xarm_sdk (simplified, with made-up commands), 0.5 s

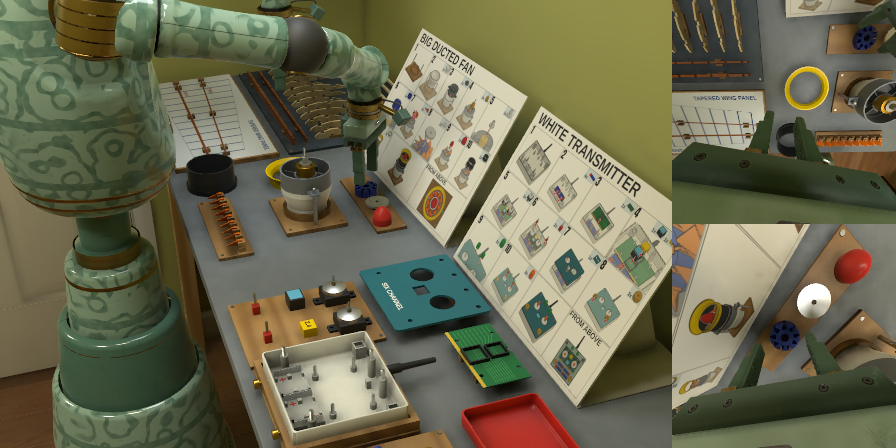R 510 -34 55, -1 -1 -100, -64 -77 1, 58. L 392 151 195, 0 -1 -100, -24 -97 1, 28. Base. Camera 1 -1579 859, 24 84 -49, 95 -29 -3
right.set_servo_cartesian([510.3, -33.9, 54.7, 179.2, -0.2, -39.9])
right.set_gripper_position(448)
left.set_servo_cartesian([392.1, 151.0, 195.2, 179.6, -0.3, -13.6])
left.set_gripper_position(220)
base.move(0.0, 0.0, 0.0)

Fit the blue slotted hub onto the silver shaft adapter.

right.set_servo_cartesian([510.3, -34.9, 43.7, 179.6, -0.7, -39.9])
left.set_servo_cartesian([391.9, 150.3, 195.6, 179.6, -0.3, -13.7])
